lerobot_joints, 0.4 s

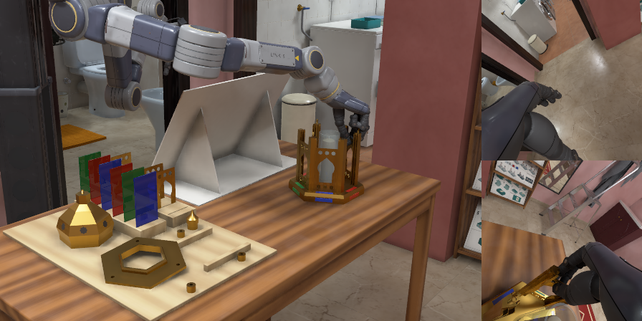R joints 29 79 -96 61 63 -40 30, 694 -146 126, 10 2 -100, 97 24 10, 0, tips 15 40 125, 25 53 126, 7 54 126, -10 43 56, -22 42 51. L joints 79 20 -10 119 9 -102 -4, 244 549 171, 0 0 -100, -50 -86 0, 96, tips 15 12 123, 21 -106 124, 4 -106 125, -13 -107 122, -28 -104 102. Torso joints 609. Base. Camera 336 -1516 553, 6 94 -33, 100 -6 1
{"right_j1.pos": 28.8, "right_j2.pos": 79.3, "right_j3.pos": -96.2, "right_j4.pos": 60.8, "right_j5.pos": 62.8, "right_j6.pos": -40.3, "right_j7.pos": 30.4, "right_grip.pos": 0, "right_thumb_x.pos": 15.1, "right_thumb_y.pos": 40.0, "right_thumb_z.pos": 124.8, "right_index_x.pos": 25.0, "right_index_y.pos": 53.3, "right_index_z.pos": 126.1, "right_middle_x.pos": 7.0, "right_middle_y.pos": 53.8, "right_middle_z.pos": 125.6, "right_ring_x.pos": -10.0, "right_ring_y.pos": 42.9, "right_ring_z.pos": 55.8, "right_little_x.pos": -21.8, "right_little_y.pos": 41.5, "right_little_z.pos": 50.8, "left_j1.pos": 79.0, "left_j2.pos": 19.9, "left_j3.pos": -10.4, "left_j4.pos": 119.2, "left_j5.pos": 8.6, "left_j6.pos": -101.8, "left_j7.pos": -3.6, "left_grip.pos": 100, "left_thumb_x.pos": 15.1, "left_thumb_y.pos": 12.0, "left_thumb_z.pos": 123.1, "left_index_x.pos": 21.1, "left_index_y.pos": -105.7, "left_index_z.pos": 124.2, "left_middle_x.pos": 4.0, "left_middle_y.pos": -106.2, "left_middle_z.pos": 125.3, "left_ring_x.pos": -12.5, "left_ring_y.pos": -106.9, "left_ring_z.pos": 121.5, "left_little_x.pos": -28.1, "left_little_y.pos": -104.4, "left_little_z.pos": 102.2, "t1.pos": 608.7, "forward.pos": 0.0, "left.pos": 0.0, "turn_left.pos": 0.0}

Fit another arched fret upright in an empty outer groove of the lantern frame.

{"right_j1.pos": 28.7, "right_j2.pos": 79.3, "right_j3.pos": -96.2, "right_j4.pos": 60.7, "right_j5.pos": 62.8, "right_j6.pos": -40.3, "right_j7.pos": 30.4, "right_grip.pos": 14, "right_thumb_x.pos": 14.9, "right_thumb_y.pos": 32.0, "right_thumb_z.pos": 124.7, "right_index_x.pos": 24.4, "right_index_y.pos": 61.3, "right_index_z.pos": 125.9, "right_middle_x.pos": 7.0, "right_middle_y.pos": 61.5, "right_middle_z.pos": 125.4, "right_ring_x.pos": -10.0, "right_ring_y.pos": 41.0, "right_ring_z.pos": 58.3, "right_little_x.pos": -21.3, "right_little_y.pos": 39.5, "right_little_z.pos": 52.8, "left_j1.pos": 79.0, "left_j2.pos": 19.9, "left_j3.pos": -10.4, "left_j4.pos": 119.2, "left_j5.pos": 8.7, "left_j6.pos": -101.8, "left_j7.pos": -3.6, "left_grip.pos": 100, "left_thumb_x.pos": 15.1, "left_thumb_y.pos": 12.0, "left_thumb_z.pos": 123.1, "left_index_x.pos": 21.1, "left_index_y.pos": -105.7, "left_index_z.pos": 124.2, "left_middle_x.pos": 4.0, "left_middle_y.pos": -106.2, "left_middle_z.pos": 125.3, "left_ring_x.pos": -12.5, "left_ring_y.pos": -106.9, "left_ring_z.pos": 121.5, "left_little_x.pos": -28.1, "left_little_y.pos": -104.4, "left_little_z.pos": 102.2, "t1.pos": 608.7, "forward.pos": 0.0, "left.pos": 0.0, "turn_left.pos": 0.0}
